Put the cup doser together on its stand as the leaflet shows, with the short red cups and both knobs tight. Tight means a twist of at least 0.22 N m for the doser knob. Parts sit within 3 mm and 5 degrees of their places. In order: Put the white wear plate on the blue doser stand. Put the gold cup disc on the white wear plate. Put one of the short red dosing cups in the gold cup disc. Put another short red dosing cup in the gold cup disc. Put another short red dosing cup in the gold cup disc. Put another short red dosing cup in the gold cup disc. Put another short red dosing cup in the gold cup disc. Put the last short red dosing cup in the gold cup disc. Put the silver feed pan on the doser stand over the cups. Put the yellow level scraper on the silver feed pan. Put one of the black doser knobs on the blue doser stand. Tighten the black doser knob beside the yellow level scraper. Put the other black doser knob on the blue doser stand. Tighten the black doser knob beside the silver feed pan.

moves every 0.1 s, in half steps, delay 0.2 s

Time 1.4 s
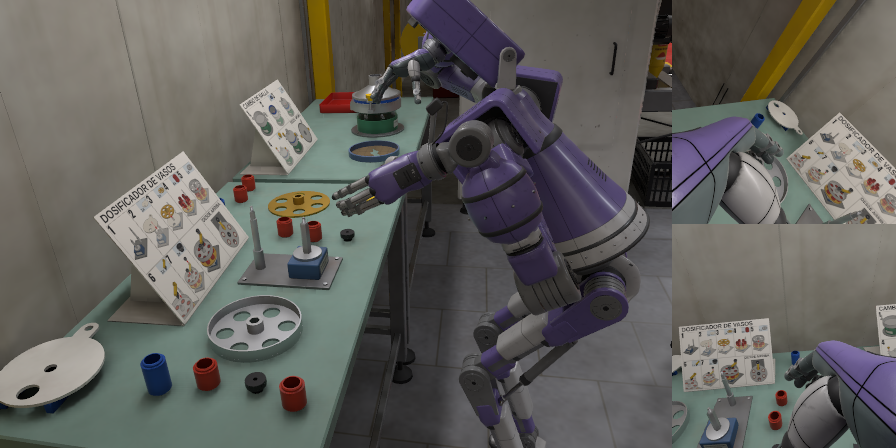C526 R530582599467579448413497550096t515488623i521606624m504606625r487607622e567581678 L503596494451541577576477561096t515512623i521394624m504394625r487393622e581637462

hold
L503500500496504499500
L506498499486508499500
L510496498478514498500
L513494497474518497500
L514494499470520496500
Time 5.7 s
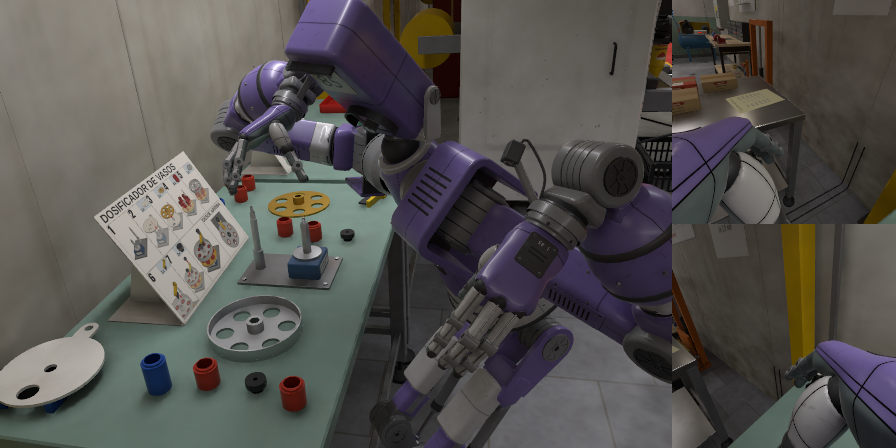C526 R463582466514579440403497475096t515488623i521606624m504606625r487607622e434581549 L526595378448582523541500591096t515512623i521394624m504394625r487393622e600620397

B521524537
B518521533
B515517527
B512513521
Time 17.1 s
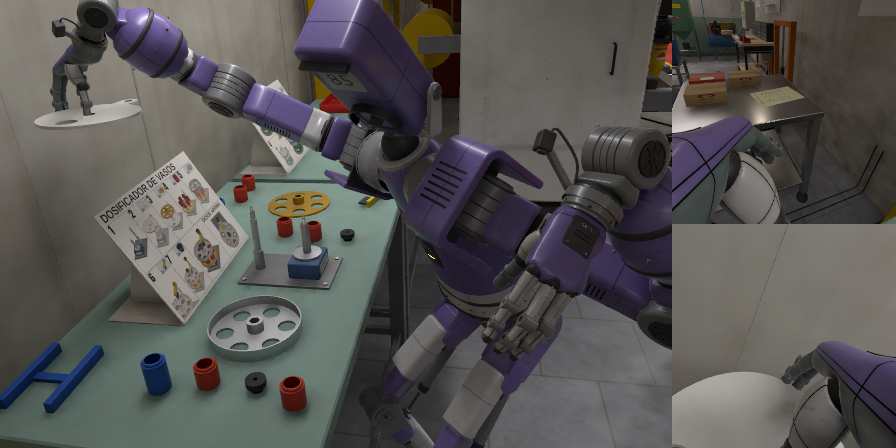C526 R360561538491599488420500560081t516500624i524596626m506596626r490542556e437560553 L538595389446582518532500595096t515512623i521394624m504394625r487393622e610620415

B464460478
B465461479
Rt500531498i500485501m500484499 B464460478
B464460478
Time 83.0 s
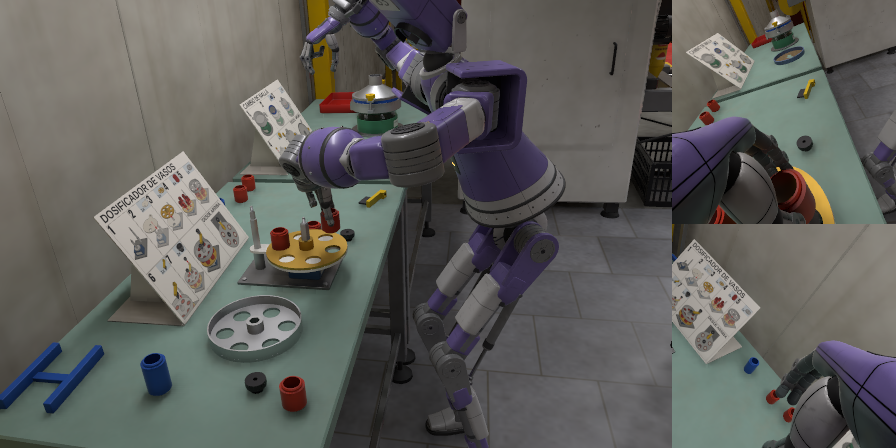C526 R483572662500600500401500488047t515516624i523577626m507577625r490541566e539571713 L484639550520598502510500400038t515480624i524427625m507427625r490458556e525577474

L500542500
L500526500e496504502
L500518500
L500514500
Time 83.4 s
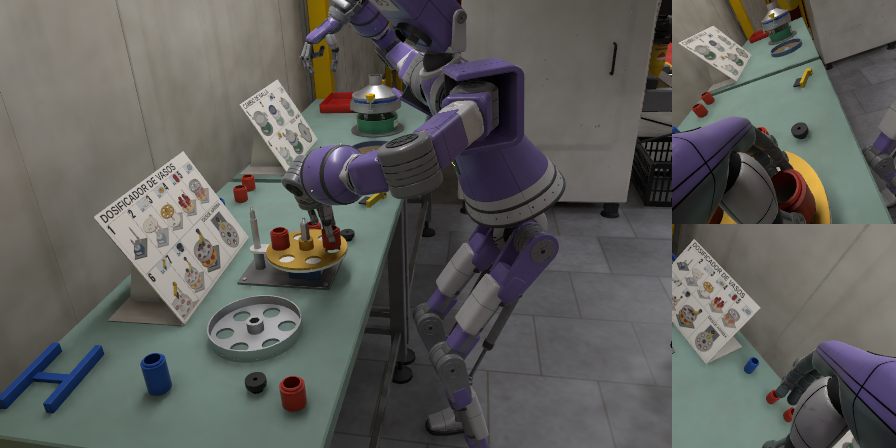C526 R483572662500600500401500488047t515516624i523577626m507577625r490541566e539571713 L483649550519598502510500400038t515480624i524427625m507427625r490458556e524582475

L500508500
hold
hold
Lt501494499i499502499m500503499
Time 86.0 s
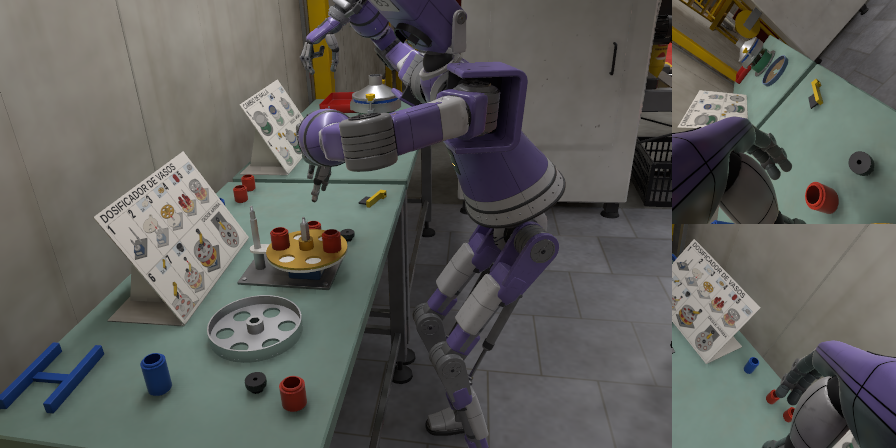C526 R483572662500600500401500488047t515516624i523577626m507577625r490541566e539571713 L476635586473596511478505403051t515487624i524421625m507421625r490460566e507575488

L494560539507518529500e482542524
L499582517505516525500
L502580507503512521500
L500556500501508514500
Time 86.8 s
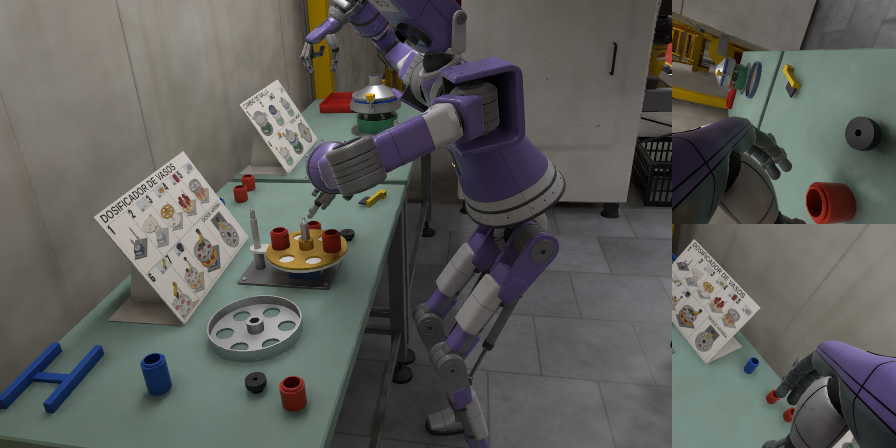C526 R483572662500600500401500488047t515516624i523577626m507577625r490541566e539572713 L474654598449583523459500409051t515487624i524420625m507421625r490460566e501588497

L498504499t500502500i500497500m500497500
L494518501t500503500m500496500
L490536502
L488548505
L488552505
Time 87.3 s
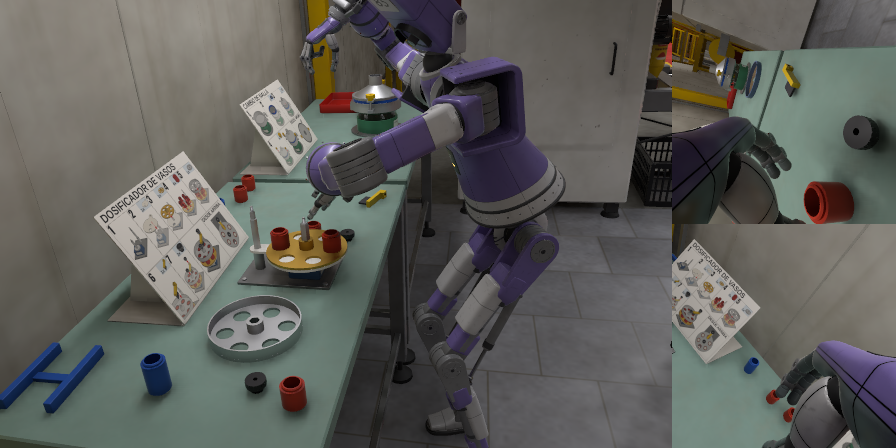C526 R483572662500600500401500488047t515516624i523577626m507577625r490541566e539572713 L473655597449583523459500409054t515488624i524418625m507418625r490460566e501590497

L489548504497500500500
L490540502
L495524503
hold
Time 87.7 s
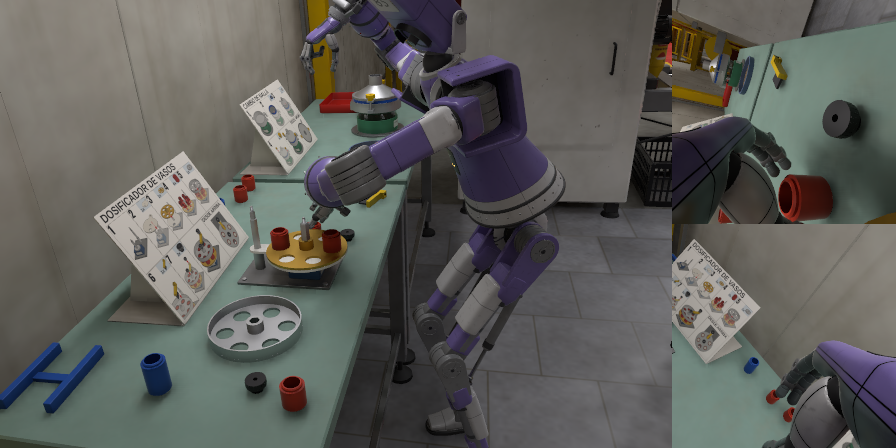C526 R483572662500600500401500488047t515516624i523577626m507577625r490541566e539572713 L471665598449583523459500409057t515489624i524418625m507417625r490460566e500595500

L500500500
hold
Lt500496500i500503500m500503500
Lt500494500i500505500m500505500
Li500505500
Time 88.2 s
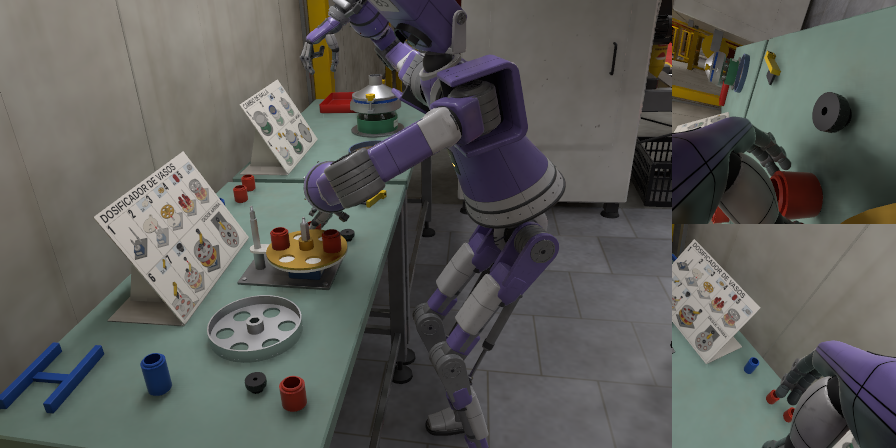C526 R483572662500600500401500488047t515516624i523577626m507577625r490541566e539572713 L470668599449583522459499409057t515489624i524418625m507417625r490460566e500596502

Lt500495500i500505500m500505500
Lt500496500i500505500m500505500
Lt500496500i500505500m500505500
Lt500496500i500505500m500505500
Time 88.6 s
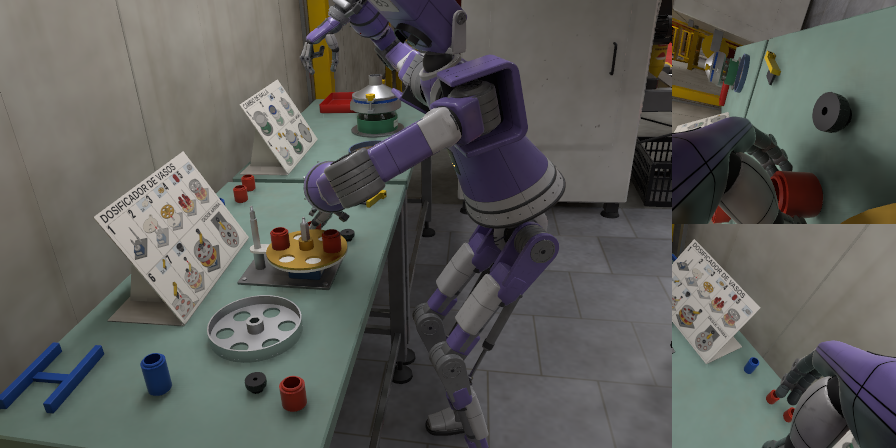C526 R483572662500600500401500488047t515516624i523577626m507577625r490541566e539572713 L470668599449583522459499409044t515483624i524424625m507423625r490460566e500596502

Lt500501500i499500500m500505500
Lt500498500i499501500m499500500
Lt500493499i499503499m499501499r500500499
Lt501487498i500506499m500503499r500500497
Lm500505499
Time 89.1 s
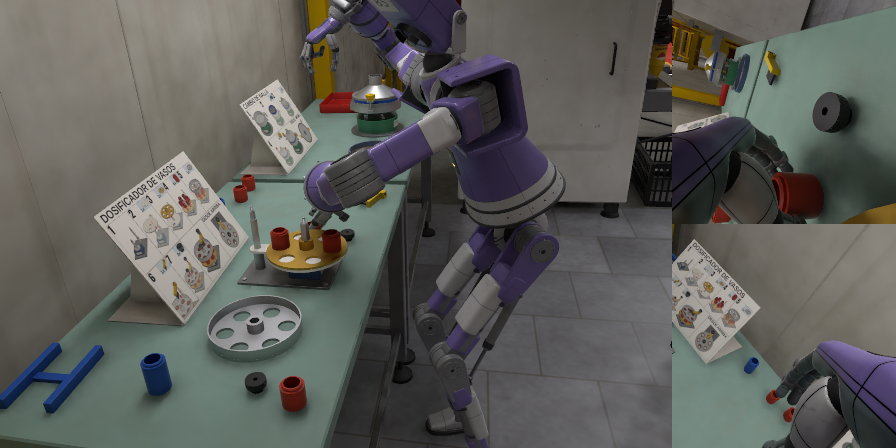C526 R483572662500600500401500488047t515516624i523577626m507577625r490541566e539572713 L470668599449583522459499409041t515483625i523426626m506427625r490460566e500596502

L500494500t501488498i499507499m500506499r500500497
L500470500r500500497
L501442496
L506424477500504500500r500500497
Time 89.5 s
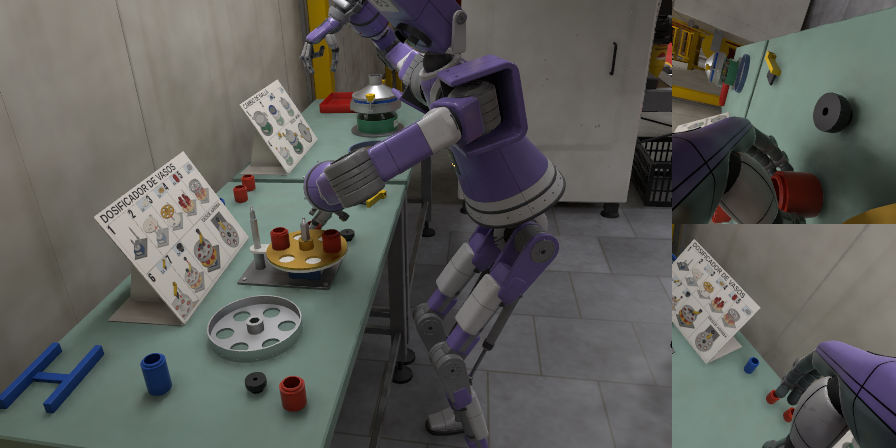C526 R483572662500600500401500488047t515516624i523577626m507577625r490541566e539572713 L470667599449583522459499409038t515481624i524427625m506428625r490460562e500596502

L513414456500508500500e514408457
L518420434500514500500r500499497e531410447
L521428421500516500500
L525434414501518498500
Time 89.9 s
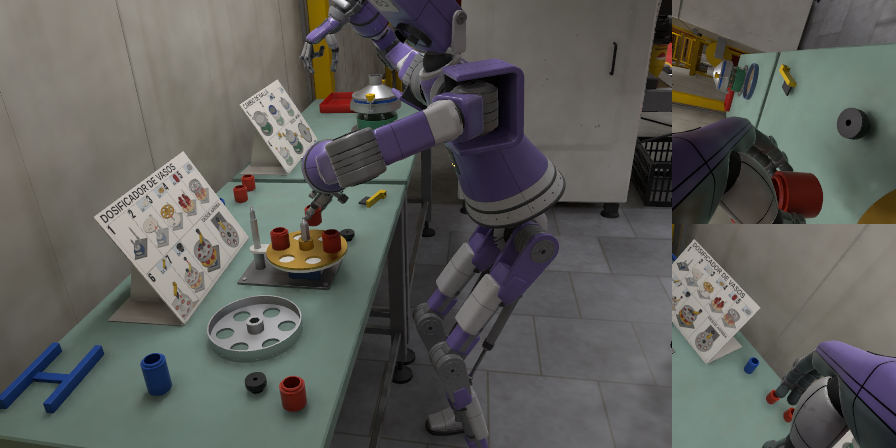C526 R483572662500600500401500488047t515516624i523577626m507577625r490541566e539572713 L472652593449583524456499410038t515481624i523427625m506428625r490460559e501584496

L527436414501518498500t500488498r500499499
L526440415500520500500
L522450420498520499500e571498449
L514482442500516497500r499499499e545502470
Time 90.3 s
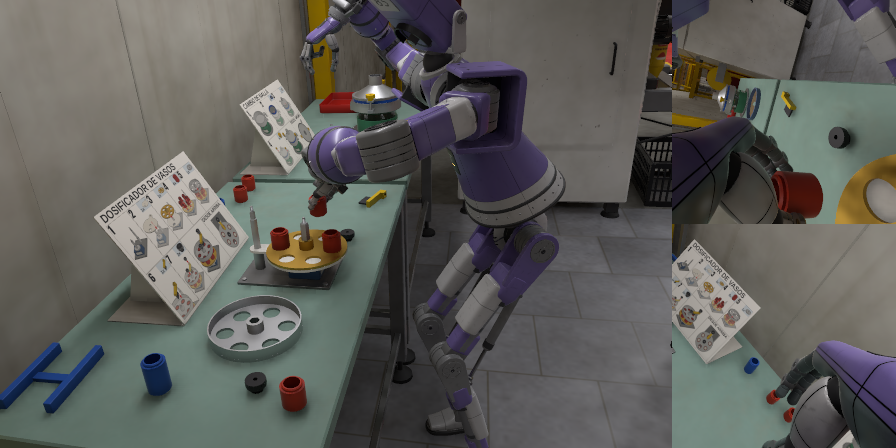C526 R483572662500600500401500488047t515516624i523577626m507577625r490541566e539572713 L477638575453583531445500416038t515481624i523427625m506428625r490459557e515577481

L507514470500510497500
L502522488
hold
hold
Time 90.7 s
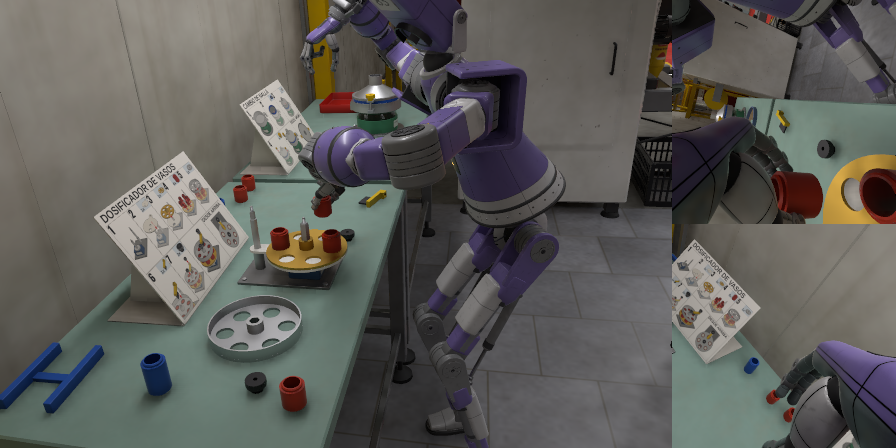C526 R483572662500600500401500488047t515516624i523577626m507577625r490541566e539571713 L480636565457583535437500422038t515481624i523427625m506428625r489457556e525578474

hold
L500524500
L498550499
L500562497
L501558498e492522506
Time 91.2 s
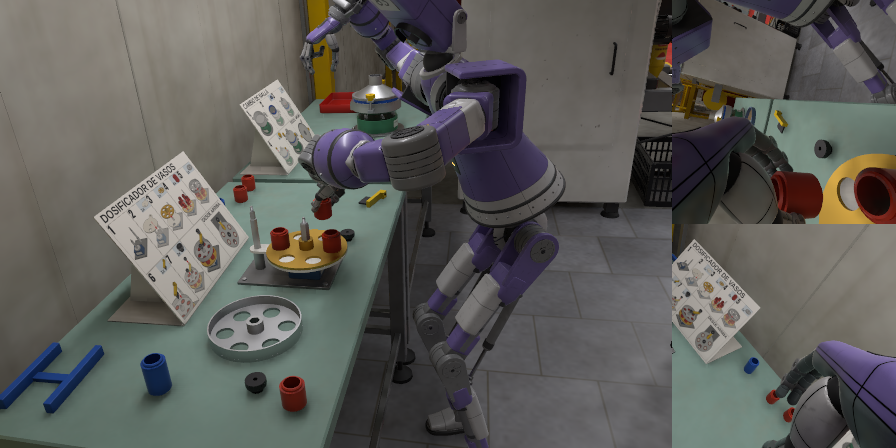C526 R483572662500600500401500488047t515516624i523577626m507577625r490541566e539571713 L480637565457583535437500422038t515481624i523427625m506428625r489457556e525579474

L502542501
L500526500
L500518500
L500516500
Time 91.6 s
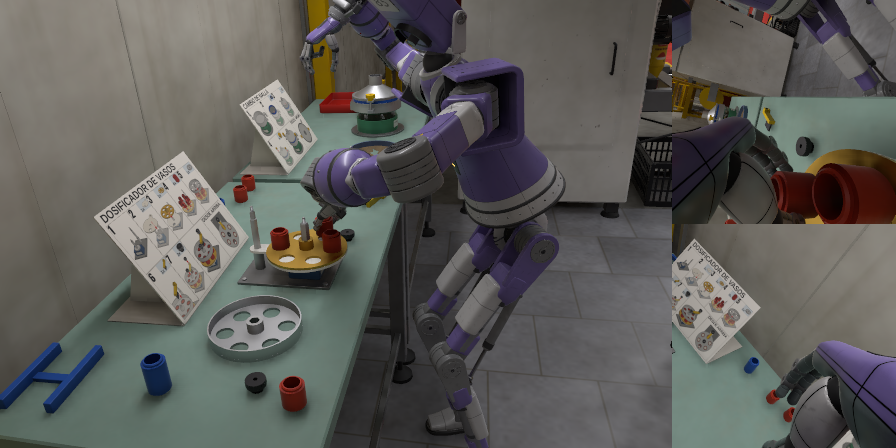C526 R483572662500600500401500488047t515516624i523577626m507577625r490541566e539572713 L480649565457583535437500422038t515481624i523427625m506428625r489457556e523584475

hold
hold
L500502500498500499500
hold
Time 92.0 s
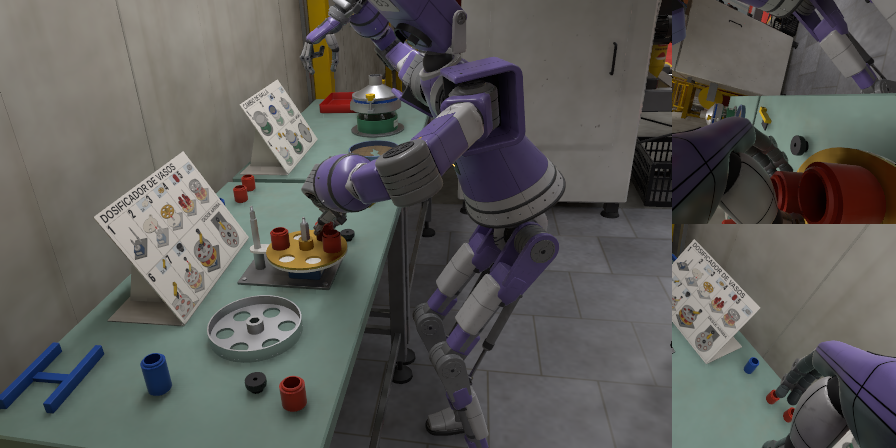C526 R483572662500600500401500488047t515516624i523577626m507577625r490541566e539572713 L480652565457583535437500422038t514481624i523427625m506428625r489457556e523586475

hold
Lt502491499i500505499m500504499
L498500499t501497500i500502500m500501500
Lt500501500i500499500m500499500
L500498500t500501500
R500500500 Lt500502500i500498500m500498500
L500500500t500502500i500498500m500498500
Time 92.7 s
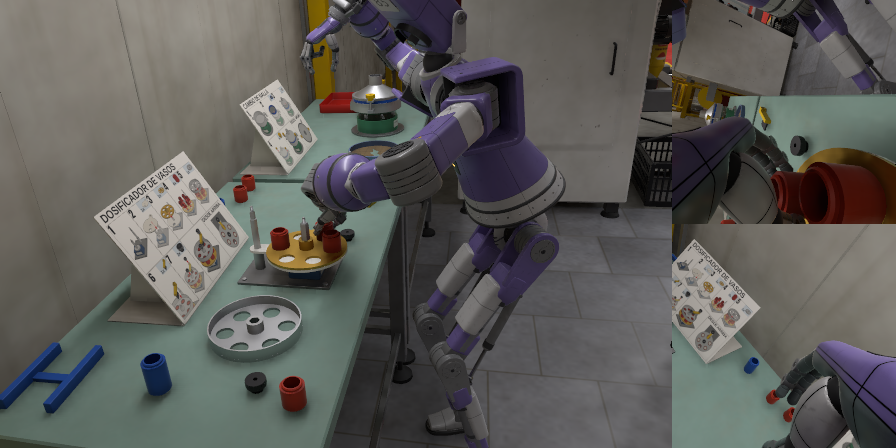C526 R483572662500600500401500488047t515516624i523577626m507577625r490541566e539572713 L480652565457584534437500422040t515482625i523426626m506427626r489457556e523585475

Lt500505500i500495500m500494500r500501502
Lt500503500r500501505
hold
L500494500r501501506
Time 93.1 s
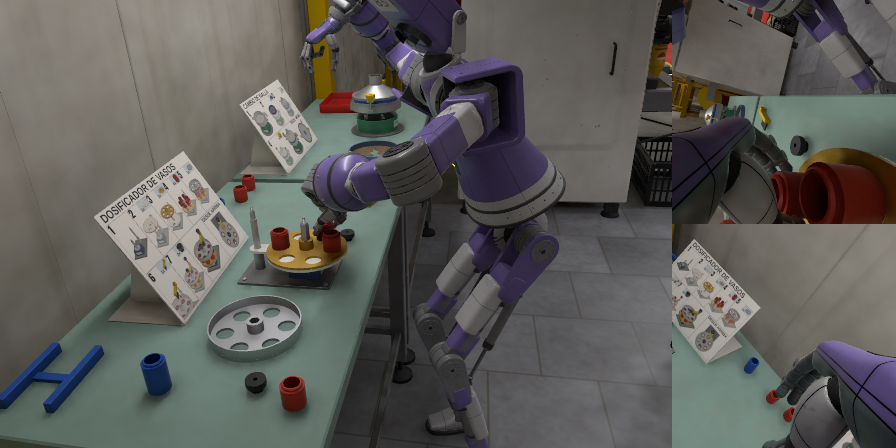C526 R483572662500600500401500488047t515516624i523577626m507577625r490541566e539572713 L480652565457584534437500422046t514484625i523423626m506424626r489458556e523585475

L500468500r501501505
L500438500r500501505
L501412498500496500500e513458490
L499406494501490498500e519452487
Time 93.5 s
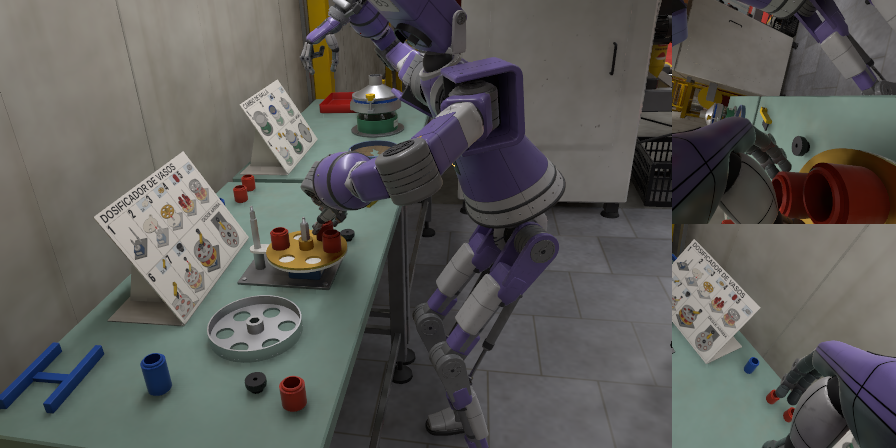C526 R483572662500600500401500488047t515516624i523577626m507577625r490541566e539572713 L480649565457584534437500422051t514486625i523421625m506420626r490459563e523584475

L497424466500478497500e544462474
L495458434501468496500e571482465
L493484406501462496500e589494462
L493506396501464496500
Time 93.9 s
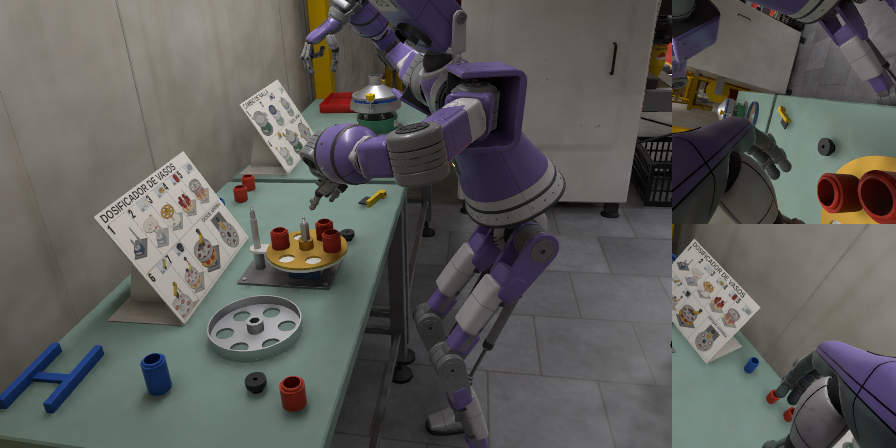C526 R483572662500600500401500488047t515516624i523577626m507577625r490541566e539572713 L480632562455584531443500418051t514486625i523421625m506420626r490460566e528576472

L490514390501462496500
L488514392499462494500
L490514390499462494500
L488514389498462496500
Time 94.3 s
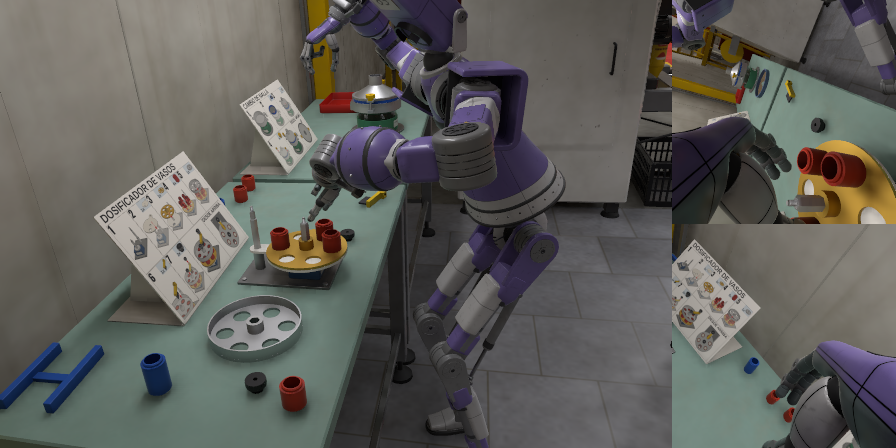C526 R483572662500600500401500488047t515516624i523577626m507577625r490541566e539571713 L478631544451585521464502407051t514486625i523421625m506420626r490460566e546577465

L490516390500464497500
L488514392501464496500
L488514392501462496500
L488514392498462496500
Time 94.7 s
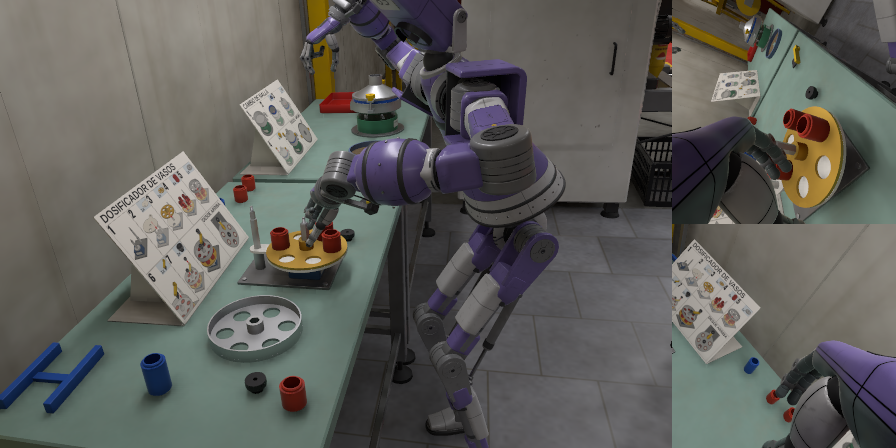C526 R483572662500600500401500488047t515516624i523577626m507577625r490541566e539571713 L475634518450587506494503400051t514486625i523421625m506420626r490460566e561578463

L488516392498464496500
L488516392501464496500
L488514392501462496500
L488514392498462496500
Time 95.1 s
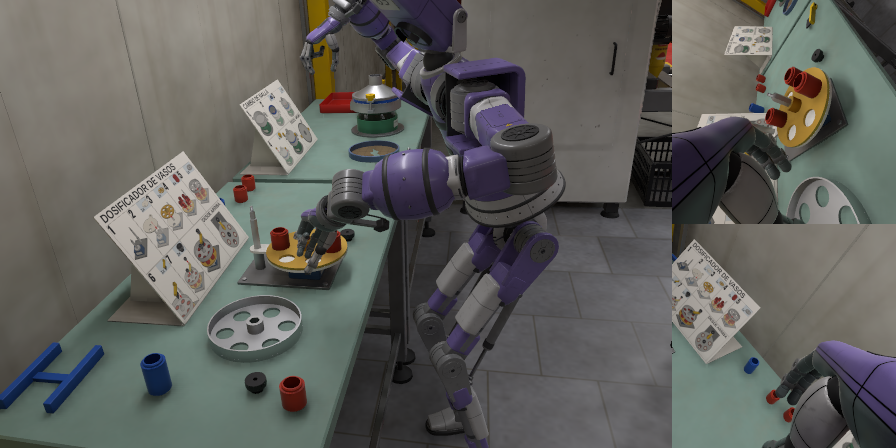C526 R483572662500600500401500488047t515516624i523577626m507577625r490541566e539571713 L473637494454588493521503402051t514486625i523421625m506420626r490460566e568578462

L488514389498462496500
L488516392500462497500
L487516393500462497500
L487518393499462494500
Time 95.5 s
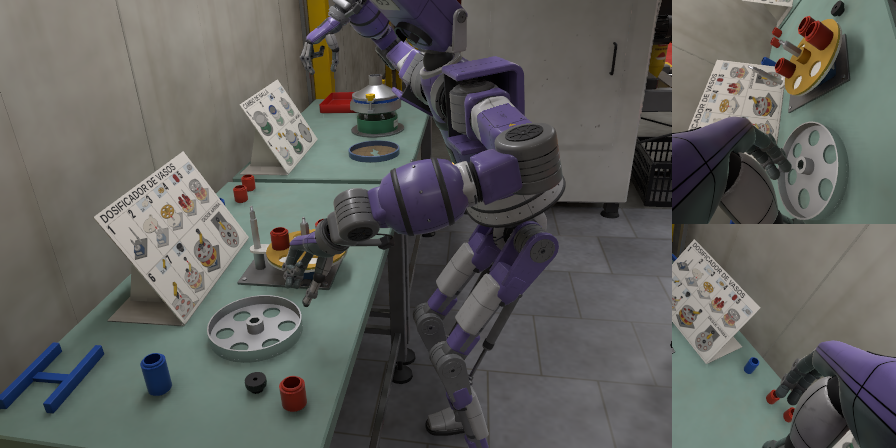C526 R483572662500600500401500488047t515516624i523577626m507577625r490541566e539571713 L471641471460590482546503411051t514486625i523421625m506420626r490460566e569578462

L487526403499464494500
L489536419498468496500
L492546450498476499500
L497546482498484499500
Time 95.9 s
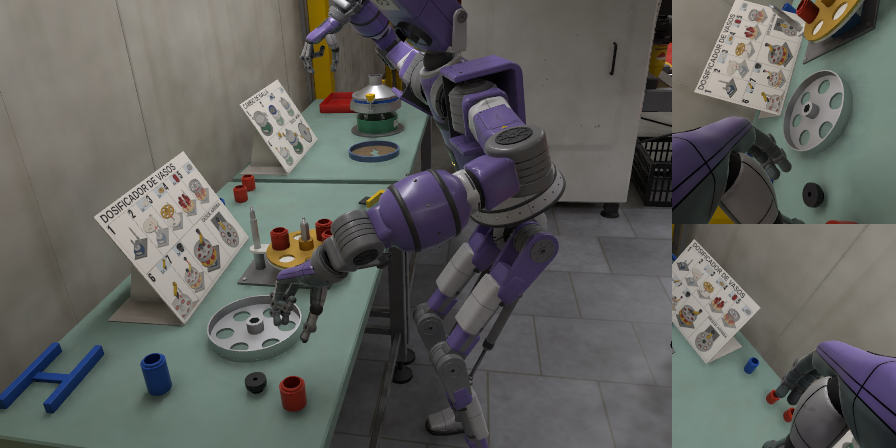C526 R483572662500600500401500488047t515516624i523577626m507577625r490541566e539571713 L469644451468591474566502425051t514486625i523421625m506420626r490460566e565579462

L500532497498492499500
hold
hold
hold
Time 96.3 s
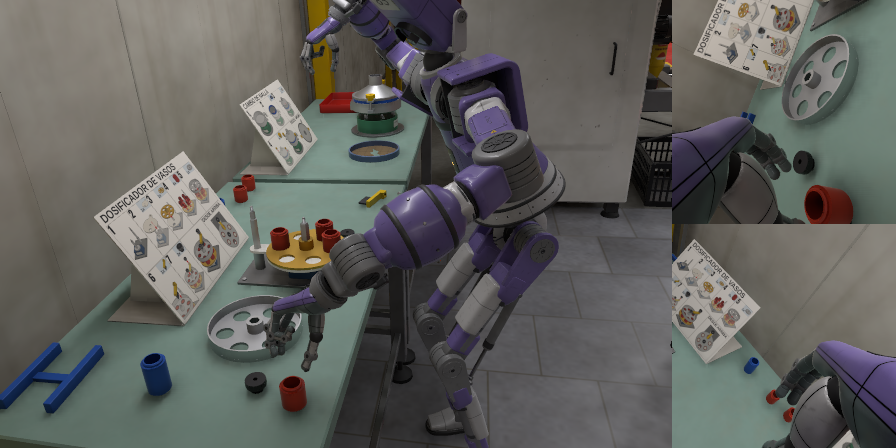C526 R483572662500600500401500488047t515516624i523577626m507577625r490541566e539571713 L468653442474591469577500436051t514486625i523421625m506420626r490460566e561581463

hold
hold
L499500502
hold
L499500502
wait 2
L498518499t501503500i500497500m500497500
L497540495
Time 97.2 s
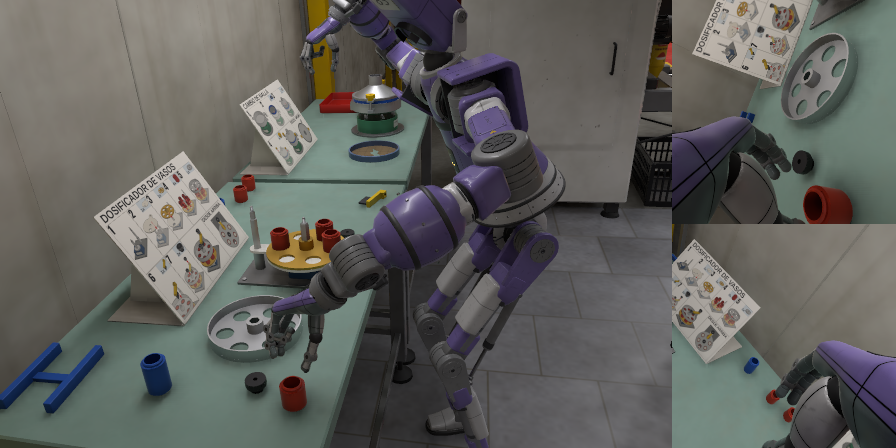C526 R483572662500600500401500488047t515516624i523577626m507577625r490541566e539571713 L467653442474591468577500436051t514486625i523421625m506420626r490460566e561581463

L495552493500498500500
L495554493t500501500
L495548493
L497540495
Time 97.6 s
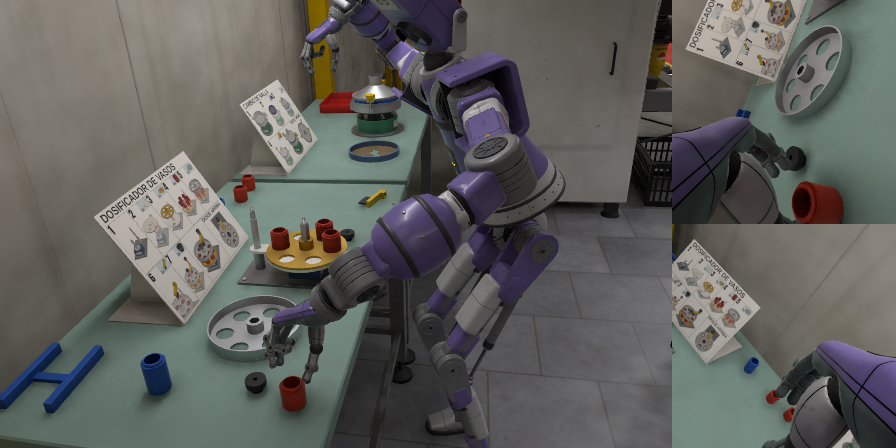C526 R483572662500600500401500488047t515516624i523577626m507577625r490541566e539571713 L467660441474591468577500437056t515489625i523418625m506417625r490460566e558583463

L498524496
hold
hold
hold
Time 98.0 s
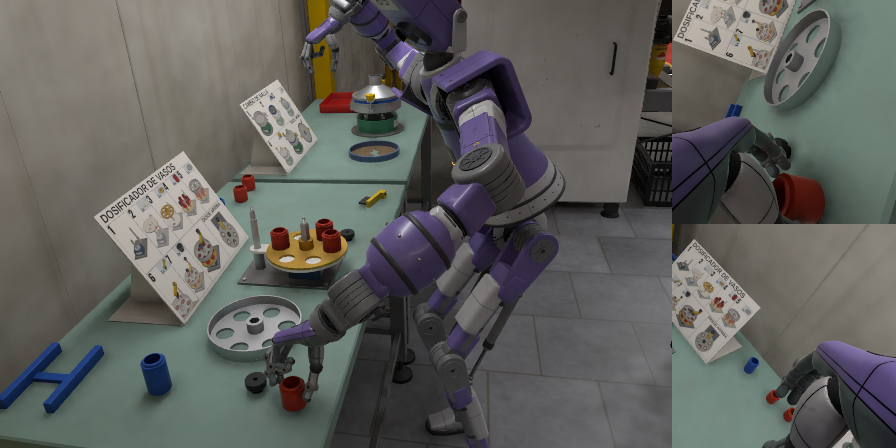C526 R483572662500600500401500488047t515516624i523577626m507577625r490541566e539571713 L466668440474591468578500437056t515489625i523418625m506417625r490460566e554587464

Lt500495500i500505500m500505500
hold
Lt500495500i500505500m500505500
Lt500496500i500505500m500505500
Lt500496500i500505500m500505500
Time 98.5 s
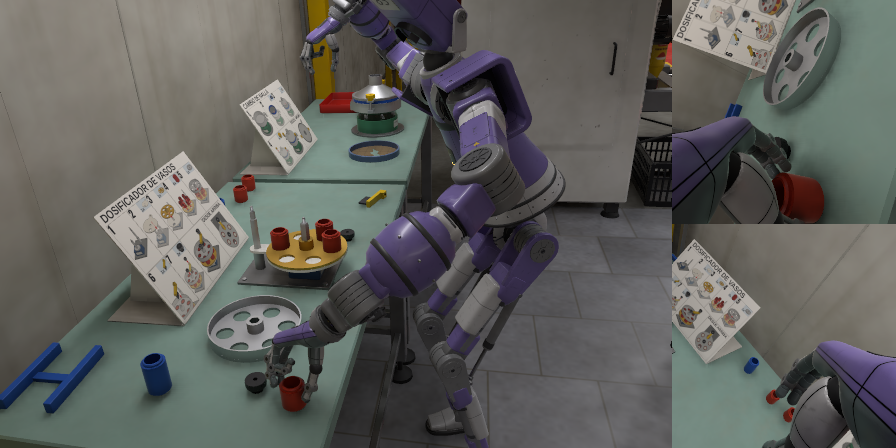C526 R483572662500600500401500488047t515516624i523577626m507577625r490541566e539571713 L466668440474591468578500437050t515486625i523421626m506421626r490460566e554587464

Lt500496500i500505500m500505500
Lt500496500i500505500m500505500
Lt500501500i500501500m500506500
Lt500496499i500502499m500501499
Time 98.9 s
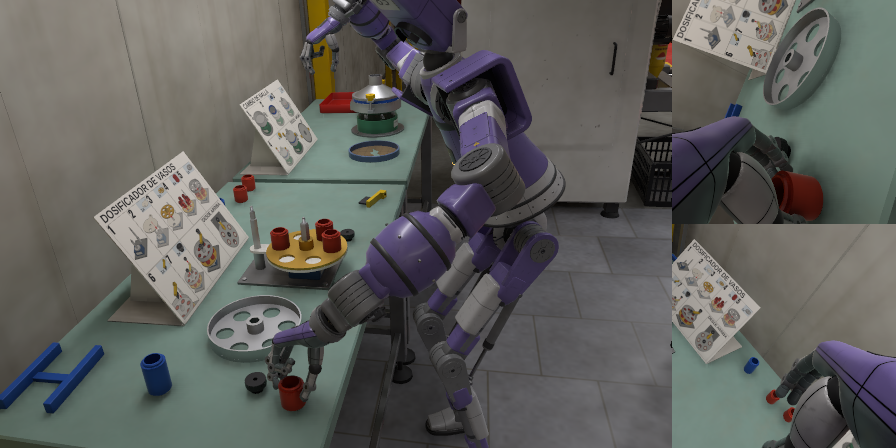C526 R483572662500600500401500488047t515516624i523577626m507577625r490541566e539571713 L466668440474591468578500437040t515482625i524427626m506427626r490460566e554587464

Lt500491498i500503499m500502498r500500498
Lt501486498i500505499m500503498r500500497
Li499506499m500505499
L500484500i499507499r500500497
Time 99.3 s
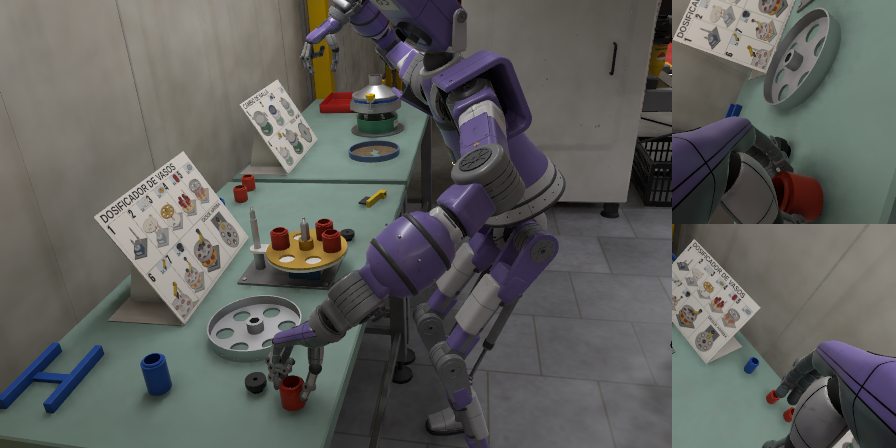C526 R483572662500600500401500488047t515516624i523577626m507577625r490541566e539571713 L466668440474591468578500437039t515482624i524427625m506428625r490460565e554587464

L500454500m500506499r500500497
L499420502
L501400506500504500500r500499497
L500402528500506500500
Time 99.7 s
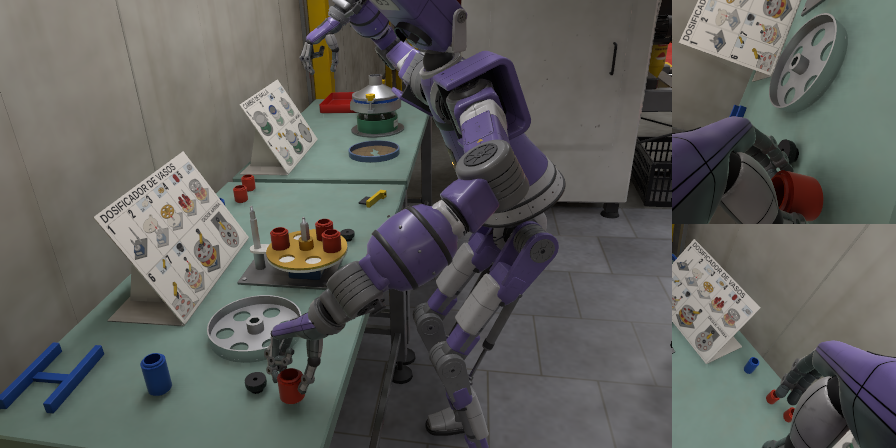C526 R483572662500600500401500488047t515516624i523577626m507577625r490541566e539571713 L466664440474591468578500437038t515481624i524428625m506428625r490460562e556585463

L499426564501510498500
L496448593501512498500r500499497
L497462604500512500500
L498470612502512501500
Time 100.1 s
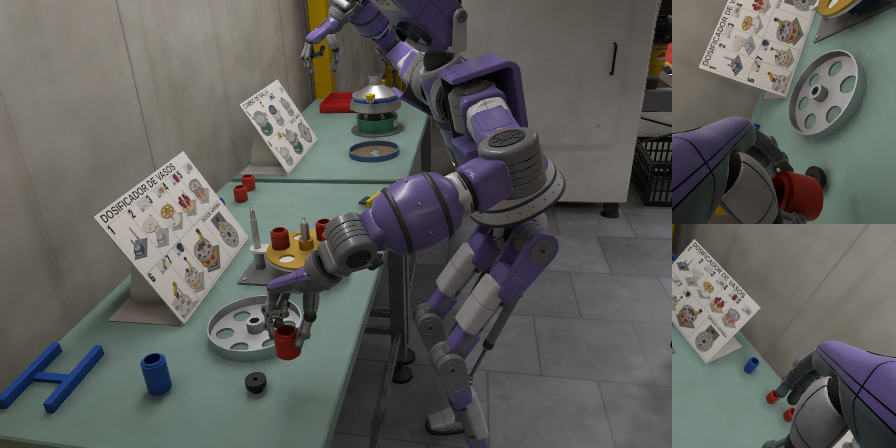C526 R483572662500600500401500488047t515516624i523577626m507577625r490541566e539571713 L466645447473591469575500434038t515481624i524428625m506428625r490459559e563580462

L499474611502510501500
L496474611501510498500
L498474610501512498500
L498474610503512500500
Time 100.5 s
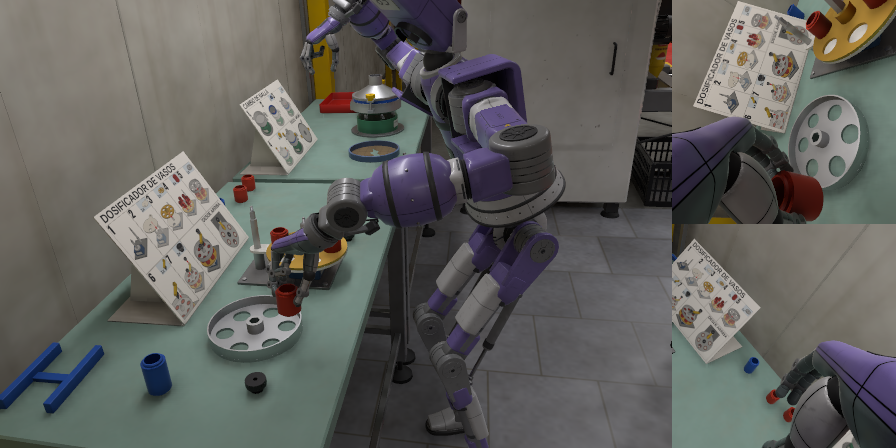C526 R483572662500600500401500488047t515516624i523577626m507577625r490541566e539571713 L465638472470591472569500428038t515481624i524428625m506428625r490458556e567578462

L498474610502512501500
L496472611500512500500e466494498
L496474611500512500500
L496472611500512500500
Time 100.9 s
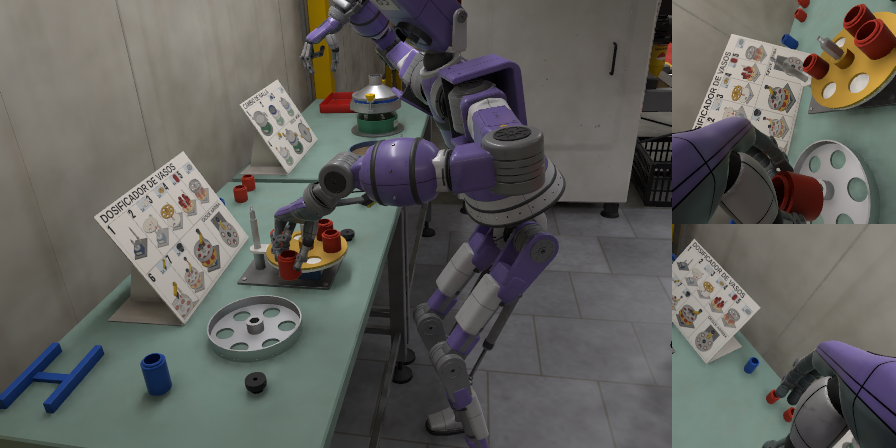C526 R483572662500600500401500488047t515516624i523577626m507577625r490541566e539571713 L465632495468591474563500422038t515481624i524428625m506428625r490458556e563578462

L498476612501512498500
L498472612503512500500
L498472612503512500500e428490515
L498474610500512500500e420486522
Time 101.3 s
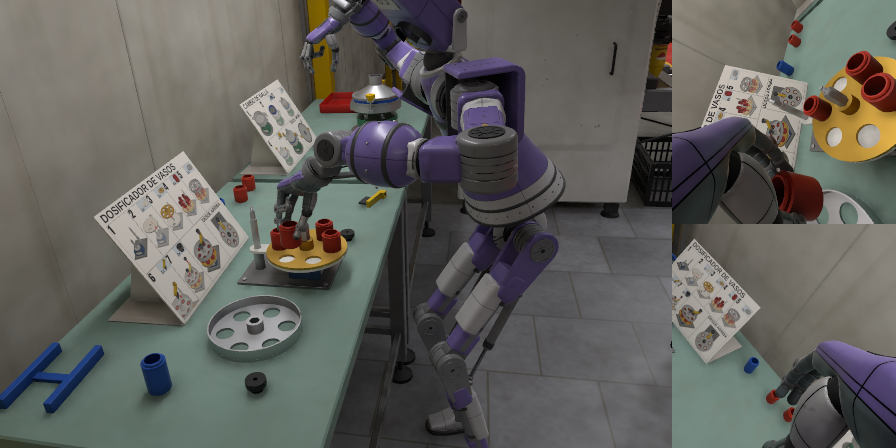C526 R483572662500600501401500488047t515516624i523577626m507577625r490541566e540571713 L464627518466591477556500417038t515481624i524428625m506428625r490458556e553578463

L498474610500512500500
L496474611500510500500
L496474608502510501500
L498480612502512501500
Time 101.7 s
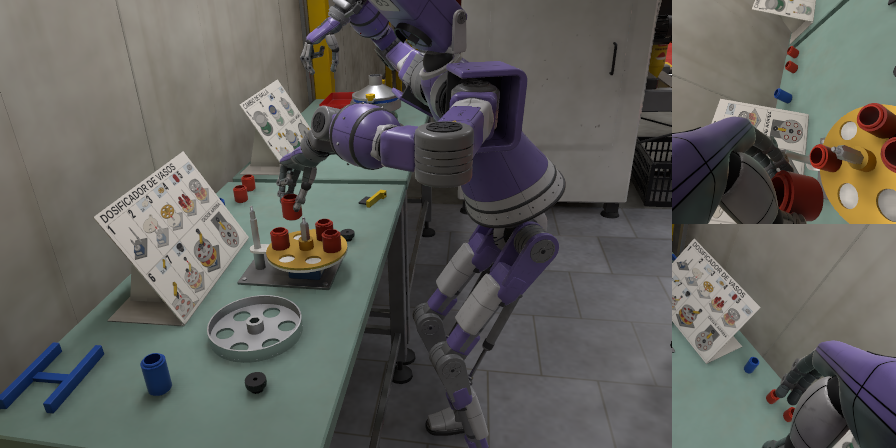C526 R483572662500600500401500488047t515516624i523577626m507577625r490541566e539571713 L464621541465591480549500413038t515481624i524428625m506428625r490458556e536576468

L499494608500514500500e413490561
L498524594500514500500e428504552
L497564560500512500500e455530538
L500588528500508500500e480550517
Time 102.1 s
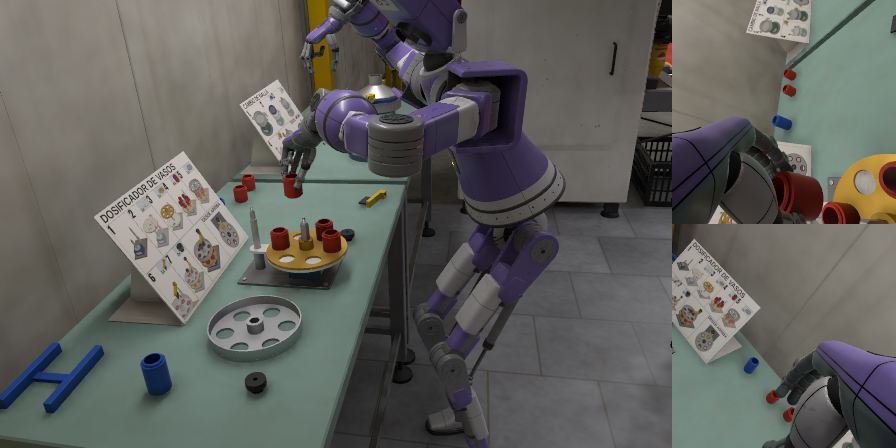C526 R483572662500600500401500488047t515516624i523577626m507577625r490541566e539571713 L463618564463591483541500409038t515481624i524428625m506428625r490458556e518574478

L501576508502506501500e497542503
L503554500e503532500
L501524498
hold
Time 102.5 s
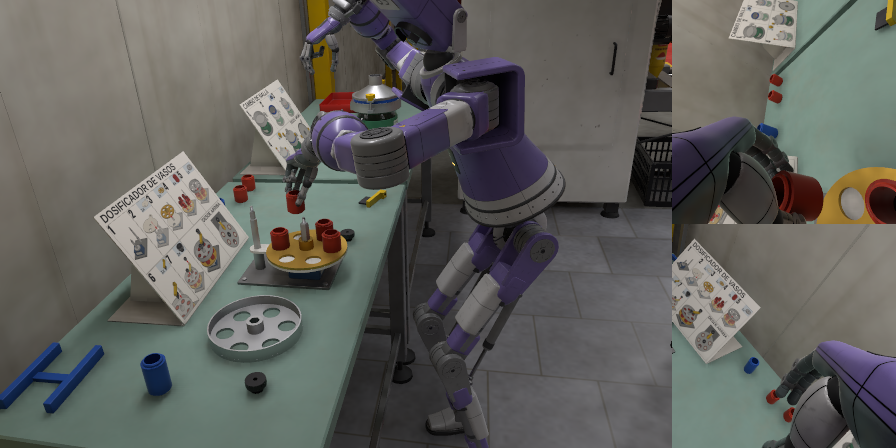C526 R483572662500600500401500488047t515516624i523577626m507577625r490541566e540571713 L463634570462591485536500407038t515481624i524428625m506428625r490458556e512581484

hold
L501524498501500498500
L503548497503500497500
L503560497
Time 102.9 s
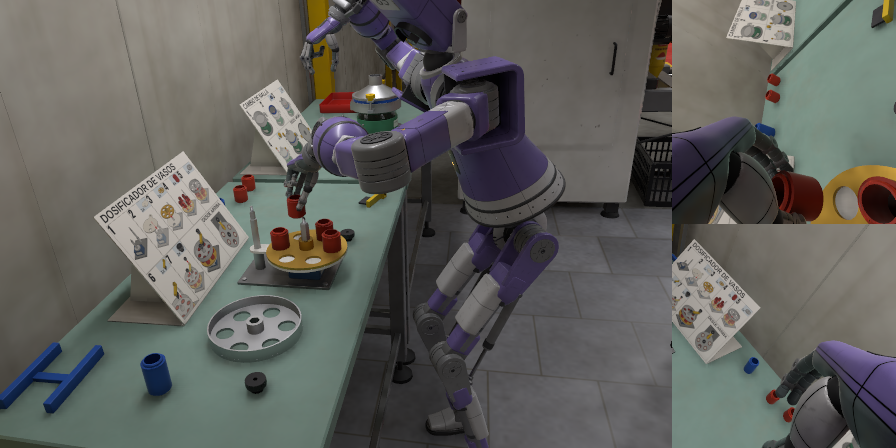C526 R483572662500600500401500488047t515516624i523577626m507577625r490541566e539571713 L463636570462591486536501407038t515481624i524428625m506428625r490458556e512583484

L501558498
L502544501
L500528500
L500518500
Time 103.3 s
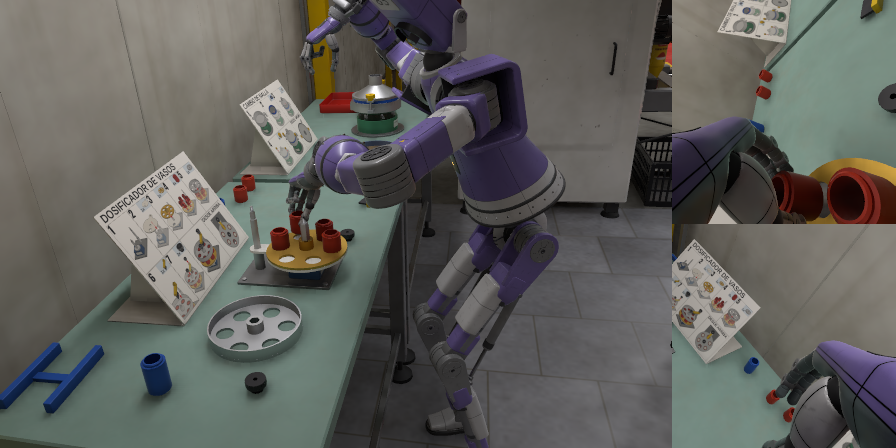C526 R483572662500600500401500488047t515516624i523577626m507577625r490541566e539571713 L464646570463592487536501407038t515481624i524428625m506428625r490458556e513590484

L500514500
L500510500
hold
L500502500498500499500
